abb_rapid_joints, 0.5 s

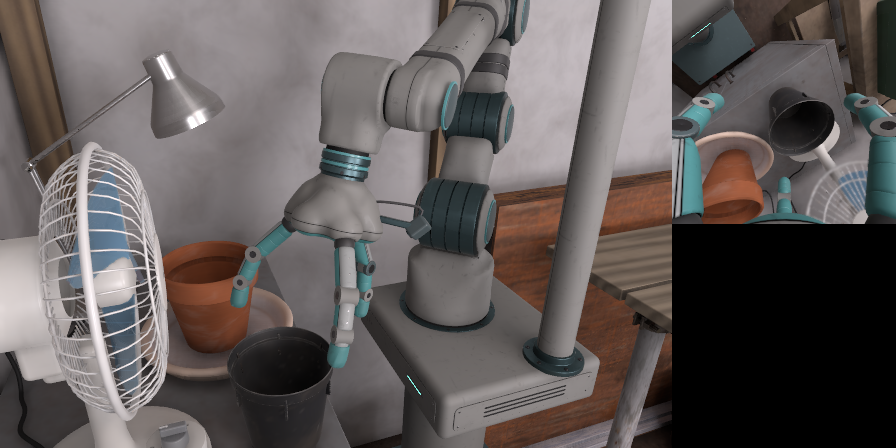R joints -44 -39 9 137 -6 55 18, 321 166 153, 27 15 -95, 83 46 31, 178, tips 0 -99 179, 86 49 179, -86 50 179. Camera 457 674 506, -29 -87 -40, -95 32 -1
MoveAbsJ [-44.4,-38.8,8.7,137.3,-5.9,55.5,18.2], vmax, fine, tool0;
g_MoveTo 178.5;
Set_thumb [0.0,-99.2,179.3];
Set_index [85.6,49.5,178.7];
Set_middle [-85.6,49.8,178.5];

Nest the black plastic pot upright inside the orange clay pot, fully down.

MoveAbsJ [-44.1,-38.4,9.6,138.1,-5.9,52.9,18.2], vmax, fine, tool0;
g_MoveTo 168.2;
Set_thumb [0.0,-94.2,178.3];
Set_index [80.6,46.5,178.7];
Set_middle [-80.6,46.8,178.5];
